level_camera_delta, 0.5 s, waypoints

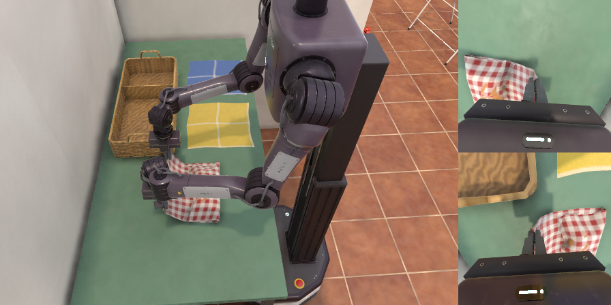R -235 1060 875, -1 100 -1, 100 1 4, 2. L -224 1059 654, -1 100 0, -100 -1 -5, 2. Base. Camera 1149, 0 76 64, 100 0 0

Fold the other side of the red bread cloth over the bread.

R598463504501499500499 L598462500500500499498 B500500500
